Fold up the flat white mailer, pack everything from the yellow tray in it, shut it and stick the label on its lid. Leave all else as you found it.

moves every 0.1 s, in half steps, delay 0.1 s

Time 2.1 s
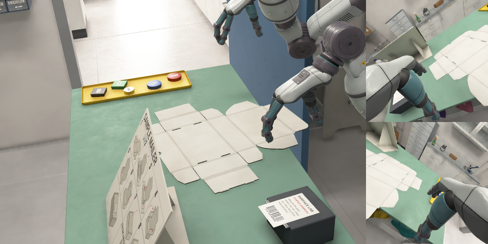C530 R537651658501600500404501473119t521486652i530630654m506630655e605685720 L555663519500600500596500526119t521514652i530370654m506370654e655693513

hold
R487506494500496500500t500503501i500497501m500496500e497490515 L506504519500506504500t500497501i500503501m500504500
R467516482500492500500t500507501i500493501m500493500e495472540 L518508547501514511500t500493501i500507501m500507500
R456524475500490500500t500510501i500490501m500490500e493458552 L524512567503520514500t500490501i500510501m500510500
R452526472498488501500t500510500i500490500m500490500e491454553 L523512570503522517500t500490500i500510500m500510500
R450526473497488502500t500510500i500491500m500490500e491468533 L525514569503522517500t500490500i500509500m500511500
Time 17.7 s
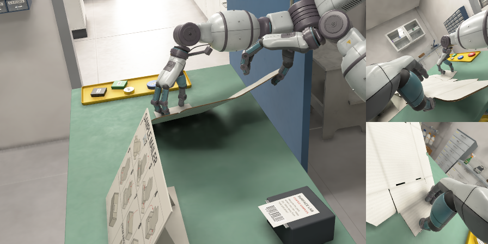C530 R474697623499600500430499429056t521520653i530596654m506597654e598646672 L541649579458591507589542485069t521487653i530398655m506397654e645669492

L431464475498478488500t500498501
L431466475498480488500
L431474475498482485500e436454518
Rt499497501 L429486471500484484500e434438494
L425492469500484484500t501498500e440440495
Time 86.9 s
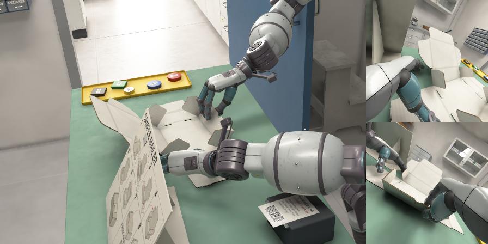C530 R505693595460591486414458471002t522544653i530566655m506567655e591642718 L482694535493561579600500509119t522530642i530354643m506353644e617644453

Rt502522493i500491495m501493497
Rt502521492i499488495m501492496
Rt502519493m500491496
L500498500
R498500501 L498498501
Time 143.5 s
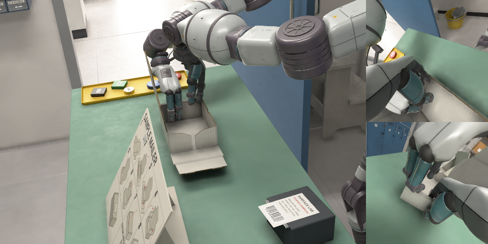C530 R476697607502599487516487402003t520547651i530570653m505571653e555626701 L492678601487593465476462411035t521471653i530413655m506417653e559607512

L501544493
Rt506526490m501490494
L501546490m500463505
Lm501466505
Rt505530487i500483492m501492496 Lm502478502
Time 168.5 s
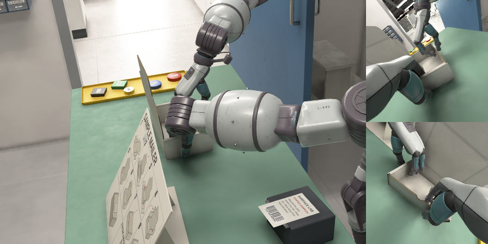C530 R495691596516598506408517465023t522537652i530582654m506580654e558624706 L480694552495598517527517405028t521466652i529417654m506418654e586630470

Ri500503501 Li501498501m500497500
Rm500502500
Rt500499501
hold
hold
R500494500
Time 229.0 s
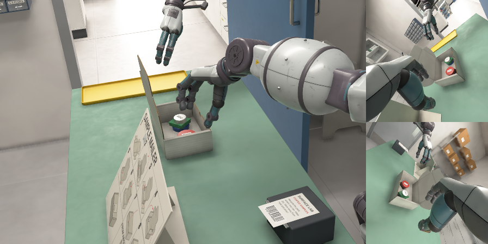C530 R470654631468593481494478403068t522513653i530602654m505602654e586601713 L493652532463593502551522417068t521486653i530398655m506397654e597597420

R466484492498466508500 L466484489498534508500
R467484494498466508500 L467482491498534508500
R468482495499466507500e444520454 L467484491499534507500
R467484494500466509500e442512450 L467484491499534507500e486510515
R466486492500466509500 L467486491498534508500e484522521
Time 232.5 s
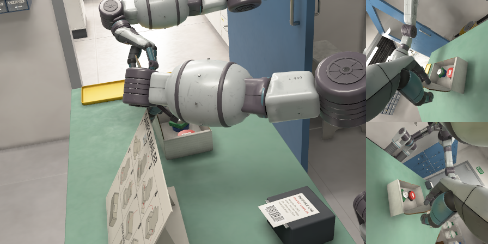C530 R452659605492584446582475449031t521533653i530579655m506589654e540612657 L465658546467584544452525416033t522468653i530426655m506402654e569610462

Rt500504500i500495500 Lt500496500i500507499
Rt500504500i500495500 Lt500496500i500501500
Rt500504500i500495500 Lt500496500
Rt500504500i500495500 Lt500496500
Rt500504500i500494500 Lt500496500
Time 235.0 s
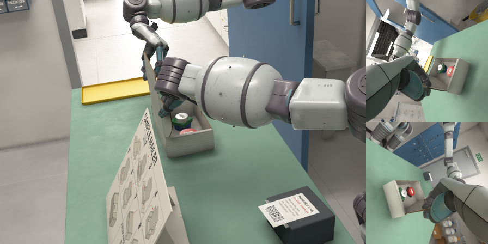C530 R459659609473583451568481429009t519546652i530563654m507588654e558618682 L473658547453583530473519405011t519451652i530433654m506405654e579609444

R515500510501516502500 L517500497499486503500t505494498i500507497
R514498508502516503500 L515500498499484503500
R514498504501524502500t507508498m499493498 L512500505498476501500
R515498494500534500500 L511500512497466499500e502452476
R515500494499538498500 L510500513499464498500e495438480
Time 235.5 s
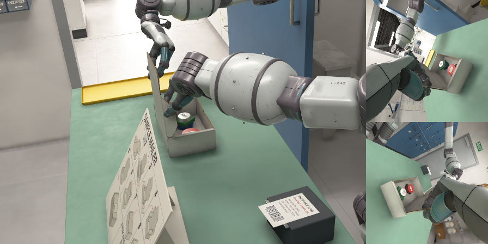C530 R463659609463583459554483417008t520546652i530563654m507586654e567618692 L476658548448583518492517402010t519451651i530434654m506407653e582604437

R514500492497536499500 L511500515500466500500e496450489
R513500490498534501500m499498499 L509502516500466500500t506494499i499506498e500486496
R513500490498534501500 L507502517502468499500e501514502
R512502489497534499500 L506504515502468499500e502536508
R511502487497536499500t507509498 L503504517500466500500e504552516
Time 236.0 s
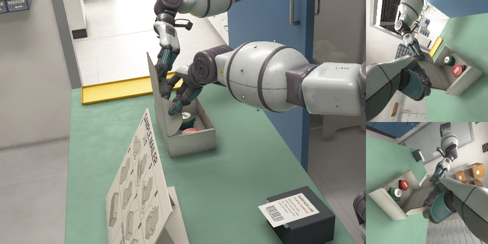C530 R466660607453584473525483405007t520546652i530563654m506583652e577615702 L478658551445584503522517404008t519451652i530435654m506410653e582601437

R508502486497536499500 L499504519502464499500
R508502486496536498500 L499504519503464501500t507493498m499497501
R509502483496534498500 L499504519503464501500
R509504483496534498500t507509497m499503502 L499504519503464501500
R512504484497528499500e508480514 L501506518500472500500
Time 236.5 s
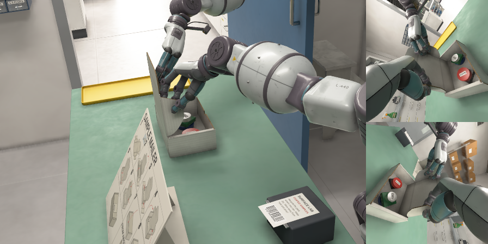C530 R468660605448584488493481402006t521546653i530563654m506581652e582610708 L478658555448584488551520417007t520451652i530435654m506412652e583617444

R515508489500508504500e506486510 L506508515497490502500
R517510493503492505500 L510510510493506504500
R519512496505486504500 L514512508490512503500
R520518498504486507500 L517516509491512505500
R524526502498488513500 L521524509494510510500
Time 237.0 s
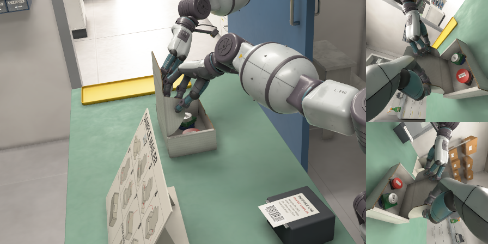C530 R472661604443582488497483401007t522546652i530563654m505582653e584607710 L481660557444581485549518414008t521451652i530434654m506411653e583619445

R528532505494490517500 L526532509495508516500
R528534505493492520500 L527536508495508519500
R525536504493492520500 L525534507495508519500
R521540504496490521500 L519536505495508519500
R517542506497490520500 L519538505492510518500e530534497
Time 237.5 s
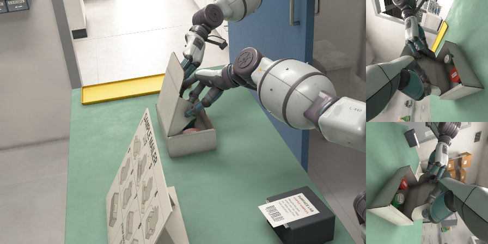C530 R479668605431569479509479403008t523546652i530564654m505584654e593608715 L488666559429569487538522410010t521452652i530434654m506409653e591630442

R516540505499490519500 L518538504490510519500e530530497
R515536506498490522500t503509497i499493497m500500499 L516536505490510519500
R514542504498492522500 L516540505492508518500
R512540505498494522500 L511538503493506520500
R509538504498496522500e550578479 L511536503491504521500
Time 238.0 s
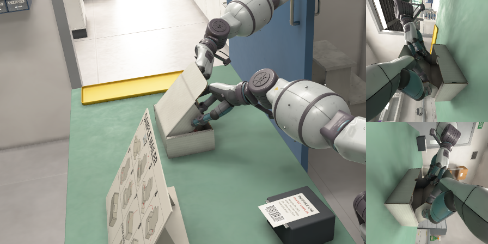C530 R483676607421554471521480404008t524546652i529564654m505584653e606625713 L492675559417554488527520406011t523452652i530434654m506408653e600640442

R506534503498498517500t502509498m500500501 L508532502491504517500t502492498i500506498m500501500
R504520502 L504520502
R500506500499500503500
L499504503500500500500
Rt501508497
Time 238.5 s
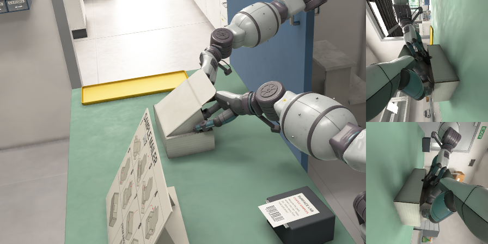C530 R484680607417546470524481405008t523546653i529564654m506584654e612634710 L493678559413547488523518405010t523452653i530434654m506409653e604645443

hold
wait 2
R498504501 L498502504 B500502499
R496504505500498500500 L497502506t501492497 B501505497
R494502506 L498502508500498500500 B501508496
R491502505 L496502509 B501511495
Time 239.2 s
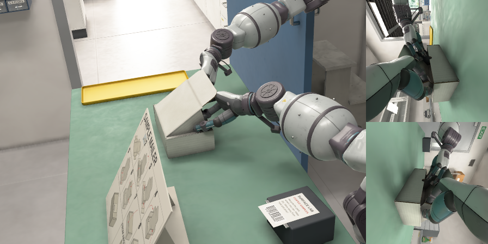C530 R483680608417546470524481405008t523546652i529564654m506584654e613635708 L493678560412547488523518404010t523452653i530434654m506409653e603646442

R491502505502498499500 L495502512500498500500 B501513494
R491502508502496499500t500508498 L494500513500496500500 B501514493
R492502509499496498500 L494502513 B502514493
R492504509 L494502515502498499500 B502514493
R491502508500498500500 L494502513502498499500 B501514493
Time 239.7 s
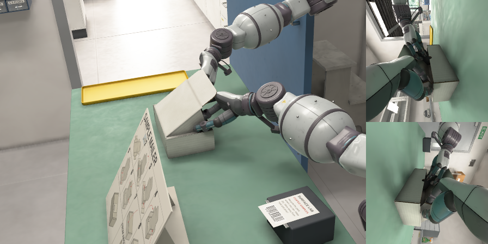C530 R484680607417547470524481405008t522546652i529564654m506584654e617636701 L493678559412547488523518405010t522452652i530434654m506409653e600648440

R491502508 L495502512500498500500 B501513493
R493502508500496500500 L497502511500498500500 B501511494
R494502506 L498502508500498500500t500492497 B501508496
R496502505 L498502508 B501505497
B500503499
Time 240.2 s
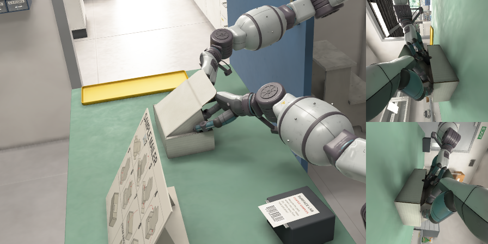C530 R484680607417546470524481405008t522546652i529564654m506584654e620638695 L493678559412547488523519405010t522452652i530434654m506409653e598649439

Lt500492498
hold
hold
hold
R500500500t500506499i500495499 L500500500
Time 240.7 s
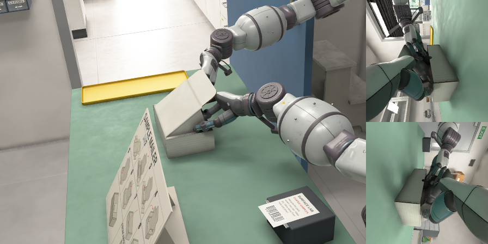C530 R484680607417547470524481405008t522546652i529564654m506584654e620638695 L493678559412547488523519405010t521453652i530434654m506409653e598650439

Rt500502500i500499500
Rt500499500i500500499
Ri500501499m500501500
Rt500500499i500501500m500502500
Rt500500499i500502500m500502500
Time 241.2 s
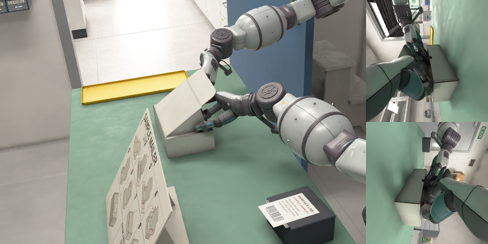C530 R484680607417547470524481405011t521543653i529565654m506584654e620637695 L493678559412547488523519405010t521452652i530434654m506409653e598649439

Rt501497500i500504500m500504500
Rt501493500i500508500m500505500
Rt501492501i500511501m500503501
Rt500494500i501511501
Rt500496500m500499500 Li500506498
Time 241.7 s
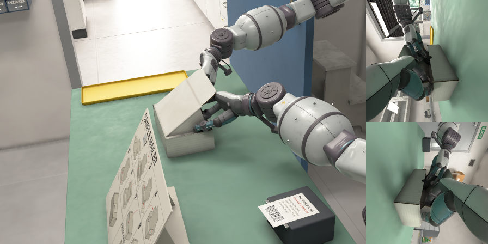C530 R484680607417547470524481405027t521535653i529575654m505590654e620637695 L493678559412547488523519405010t521452652i530434654m506409653e598649439

Rt500499500m500498500
Rt500501500m500497500 Lt500496499i499505499m500499501
Rt500502500 Lt500499500i499503500m500498501
R505498502t500502500m500497500 Li500503499
R529488507500502500500 Lt500497499i500504499m501500500
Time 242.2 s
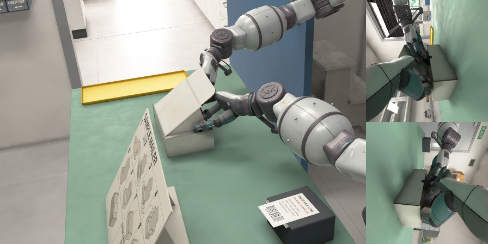C530 R484680607417547470524481405029t521534653i530580655m505587654e621637696 L494678559412547488523519405011t520453653i530435655m506408654e598649439

R553478512m500497500 Lt501496499m500501500
R565474514500502500500m500497500e551456538
R561474523499504498500t500497500i500504500m500501500
R539472553492506491500t500493500i500508500m500506500
R520470576485508481500t500490500i500510500m500510500
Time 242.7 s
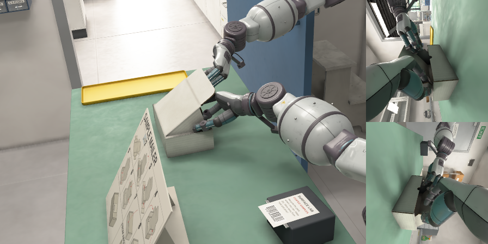C530 R498673612417548472521480404030t521533653i530583655m506585654e634627704 L493678559412547488523519405011t520453653i530435655m506408654e598649439

R502464568485506474500t500489500i500511500m500511500 Lt501496499
R491458544488502470500t500489500i500511500m500511500 Lt502494499i500505498m500501500
R484454525490500466500t500492500i500508500e462436522 Lt502493498i500506498
R482458513491498464500m500505500 Lt502495499i500505498
R480458509492498465500m500501500e449444511 Lt502494498
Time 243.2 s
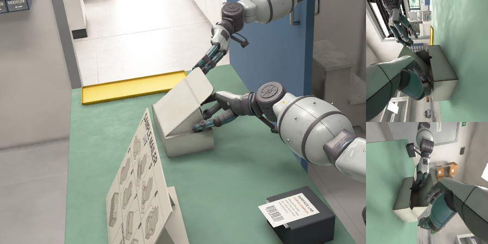C530 R498663625431565468510465407061t521518653i530598655m506600654e629612710 L494678559412547488523519405010t520452653i530435655m506409654e598650439

R480454509493498467500m500499500e455454505 Lt502493498i499507498
R487460505492502465500 Lt502492498m500501500
R487462498493508467500 Li499508497
R492470491494514469500 Lt502495499i500505498
R496470484493518472500 Lt502496499m500499500
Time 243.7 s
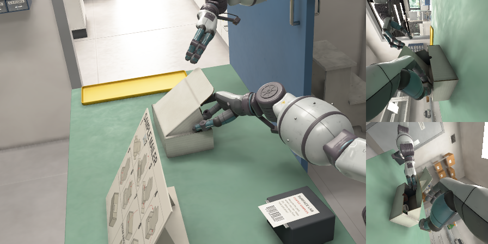C530 R495653626453581465494457410062t521517653i530599655m506599654e619597712 L493678559412547488523519405009t520452653i530435655m506410654e598649439

R501474477495522475500 Lt502495499
R501480474497526479500 Lt503494498i500506498m500500499
R505482472498528480500 Lt503492498i499507498m500501500
R505484472498528480500 Lt503494498i499506498
R503486473497528483500 Lt503493498i499507497
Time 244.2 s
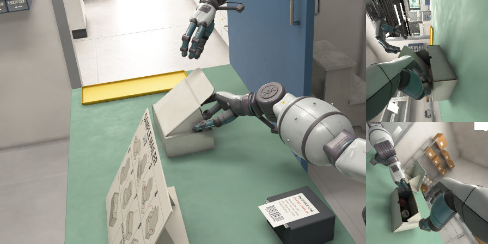C530 R496648620465589471464459416062t521517653i530599655m506599654e615581713 L493678559412547488523519405009t520452653i530435655m506410654e598649439

R503486473498526485500 Lt502494498
R504486475498524485500 Lt503493498
R501486474498524485500 Lt503492498
R499488470497526486500 Lt502496499i500506498m500499500
R495490466498528488500 Lt502497499i500505498
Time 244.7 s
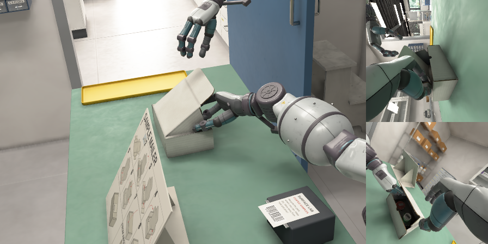C530 R497644613473593477440465428062t521517653i530599655m506599654e614583713 L493678559412547488523519405009t520452653i529435655m506410654e598649439

R488492459499530489500
R478492446499532494500
R469496433499536498500 Lt502497499i500503499
R463498427500538500500 Lt500499500i500501500
R461498423499536503500 Lt500501500i500499500
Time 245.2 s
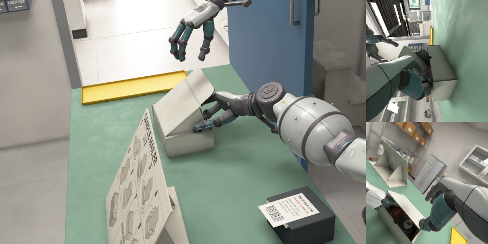C530 R492643599474595483419469450062t521517653i530599655m506599654e604612702 L493678559412547488523519405010t520453653i530434655m506409654e598649439

R461498423499536503500 Lm500499500
R468504426501534502500 Lt500501500i500499500m500498500
R492520440503530498500 Lt500501500i500499500m500498500
R514532460504522495500 L504496502t501503500i500496500m500496500
R517524481502512496500 L523480508502502495500t501508500i500493500m500495500
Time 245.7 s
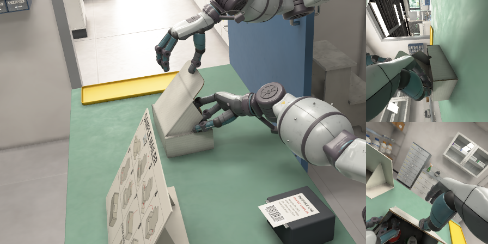C530 R485645581471595492408470477062t521517653i530599655m506599654e590637681 L493678559412547488523519405014t519455653i530433655m506407654e598649439

R509512495 L544462512501502490500t501509500i500490500m500497500
Rt500499500 L549456514502502487500t501507500i500490500m500499500
L547460506506502485500t501505500i500492500
L538462478513496483500t501506500i500492500m500496500
Rt500498500 L530466455521490481500t500509500i500491500m500493500e524486454
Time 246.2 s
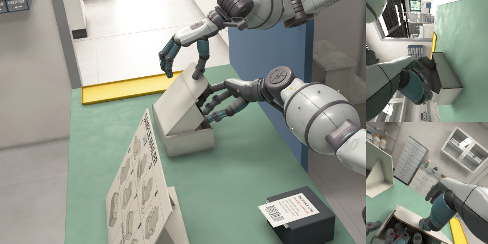C530 R486647580471596493407471480061t521518653i530599655m506599654e589638679 L505669561417556491523520405033t521465653i530419655m506403654e597644433

L521476456528488480500t500511500i500489500m500490500
L511482466529486481500t500511500i500489500m500490500
L503492473529486481500t500511500i500489500m500489500
L497496479527484482500t500511500i500490500m500489500
L494498481527484482500t500511500i500490500m500487500
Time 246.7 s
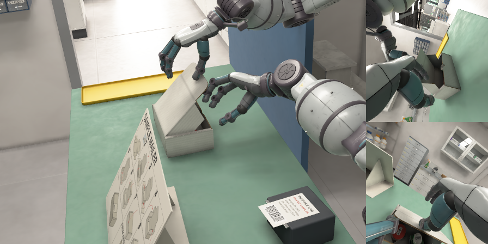C530 R486647580472596493407471480061t522518653i530599655m506599654e589638679 L509665552430571499539537416065t521481653i530402655m506388654e606646426

L495500482528484484500t500511501i500489500m500485500
Rt500497500 L493500483528484484500t500509500i500491500m499485499
Rt500497500 L492502486524486486500m499489499
L496502493515490494500
L499502498506496499500m500504500
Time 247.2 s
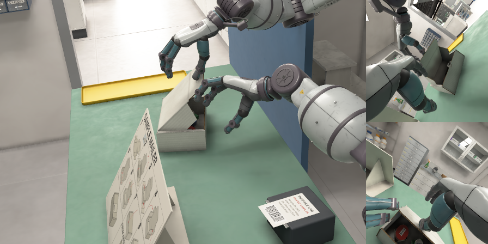C530 R487647580472596494407471480062t521517653i530599655m506599654e589638679 L508665548440580508556549433096t521495653i530389655m505368654e612652427

Lm500508501
Lm500508501
Lm500505500
Lm500504500
Rt500498501 L499500498507496496500m500503500
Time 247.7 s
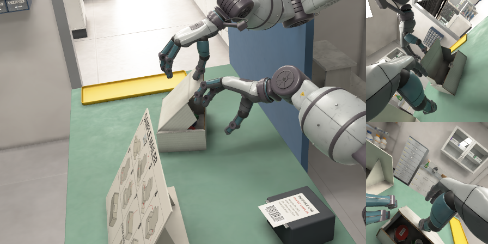C530 R486647580472596494407471480063t521516653i530599655m506599654e589638679 L508665548440580508557550434092t521495653i530389655m506377654e612652427

L495502491519490489500m500503500
Rt499499501 L492504486526486485500m500503500
Rt499499500 L492504486528484484500m500503500
L490504487528484484500m500503500e519522510
L490506487528484484500m500503500
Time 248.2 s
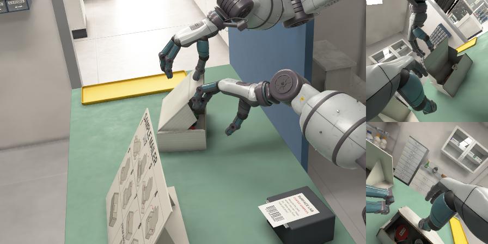C530 R486647580472596494407471480063t521516654i530599655m506599654e589638679 L507666546448584519569554451090t521495653i530389655m506381654e618658429

L490506487526484485500
Rt500500499 L489506488526484485500m500503500
L490506490528484484500
Rt500501500 L491506489529482486500m500503500
L491508489527482487500m500503500
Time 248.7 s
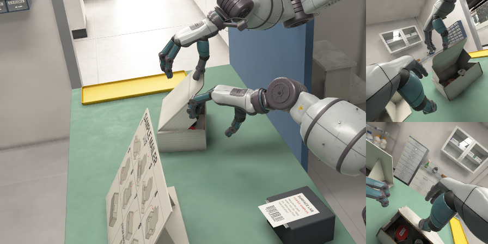C530 R486647580472596494407471480063t521516653i530599655m506599654e589638679 L504668543457584534583551477088t521495653i530389655m506385654e624665434

L490510487526484485500
L489508488528484484500
L490508490528484484500
L490508490526484485500
L490508490526484485500e519522526
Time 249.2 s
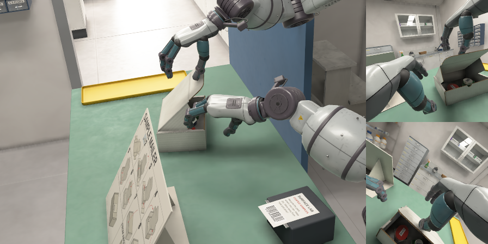C530 R486647580472596494407471480062t521516654i530599655m506599654e589638679 L502670540463579550591541502087t521495653i530389655m506388654e630671441

L491510489528482484500e520522528
L491510489528482484500
L491510492528484484500
L491508492527484487500
L491510492526484485500
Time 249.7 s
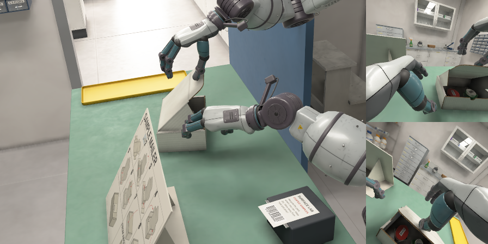C530 R486647580472596494407471480062t521517654i530599655m506599654e589638679 L499671538466569564594523525087t521495653i530389655m506388654e635677448

L491512492528482484500
L489512493528482484500
L490512494526484485500
L488512495526484485500
L485514494528484484500
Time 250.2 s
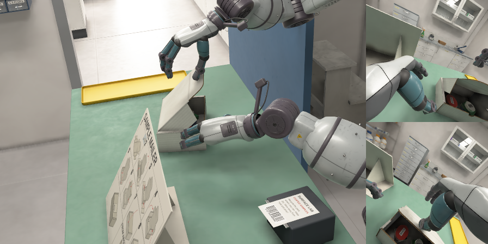C530 R486647580472596494407471480062t521517654i530599655m506599654e589638679 L497674536464555575590501543087t521495653i530389655m506388654e639682459

L480522509524486486500e503514546
L471532526519488489500e488508544
L474526526512492493500e484502528
L486512512e492500509
L498502501500498500500e499500503
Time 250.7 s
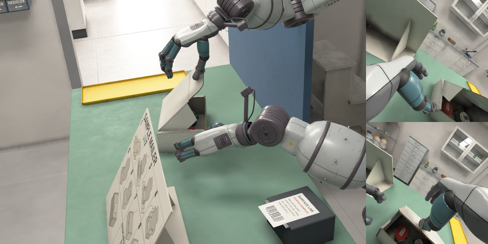C530 R486647580472596494407471480062t521517654i530599655m506599654e589638679 L490679540462545581585483550087t521495653i530389655m506388654e637684467

Le503502501
hold
hold
L498500501
R501500502t501499500
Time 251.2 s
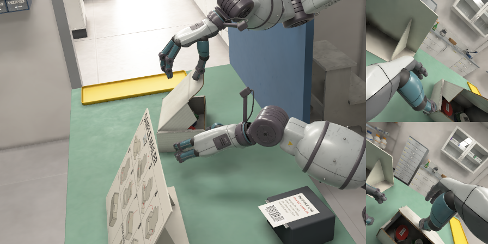C530 R486647580471596494407471480062t521517654i530599655m506599654e589638679 L491679540461545580585483550087t521495653i530389655m506388654e637684467

R501500502
hold
hold
R499498503501504502500 L487502510495506491500
R497498506501510502500 L475504521489514485500
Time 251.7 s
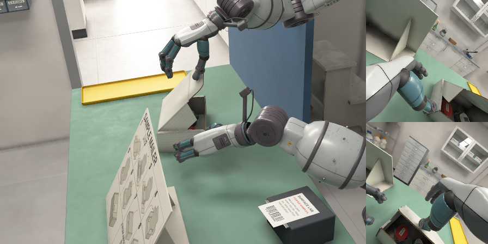C530 R487647580471596494406470481062t522517654i530599655m506599654e589638679 L490680541463547580585482549087t521495653i530389655m506388654e635684467

R494498506499512503500t500499499 L470502524487518482500
R496500505499512503500 L472508523488518479500
R497498506499512503500 L471504521488518479500e419456486
R498496508501512502500 L473502525487516482500e416448478
R498496505501512502500t500500501 L477502524491510489500e435456479
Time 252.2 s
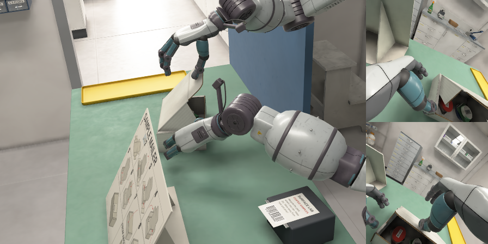C530 R485646582468595497406468491063t522516653i530599655m506599654e589641677 L483681548486560579588471538087t521495653i530389655m506388654e613672462

R498498504499512503500 L483506526e461476497
R497498506499510503500 L485504529
R498496508501510502500 L485500529
R497494506501512502500 L493508520
R498498504501512502500 L498514508
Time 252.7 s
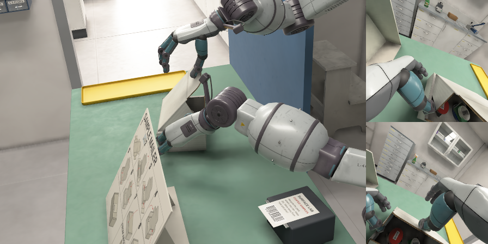C530 R485645584467594500406467502062t522516654i530599655m506599654e588643674 L479683555488561578588470537087t521495653i530389655m506388654e607669465

L500510500
R500500500501502502500
hold
hold
hold
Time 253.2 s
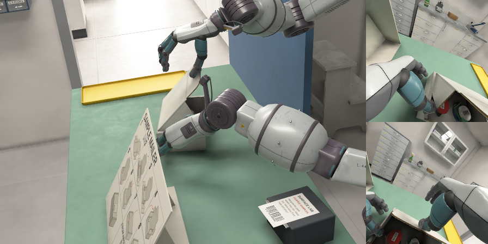C530 R484645584465594502406465504062t522517654i530599655m506599654e588644673 L479684555488561578588470537087t522496653i530389655m506388654e607670465

L500506500
Rt499500499 L500510500
L500512500
L499510498
L499508498
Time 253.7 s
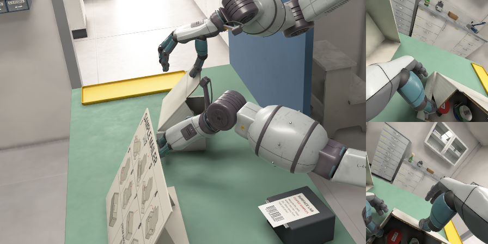C530 R484645584465594502406465504062t521517653i530599655m506599654e588644673 L479686555488561578588470537088t524497653i530389655m506388654e608670466

Rt500500501 L499508498t496498501
L500508500t495497501
Lt494496500
Lt493495500
Lt492495500
R502502499499500498500
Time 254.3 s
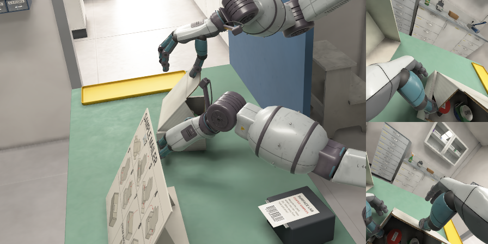C530 R484645585466594502406466504062t521517654i530599655m506599654e588644673 L479687555488561578588469537089t525498654i530389655m506388654e608670466

R516520500500500491500t500499499 L498508497t491495500
R528540500499500487500 L498512497t491495499
R528546500500500484500 Lt491494499
R519544501500500484500t500497500 L501512497t490492499
R513546499498500485500t499494501
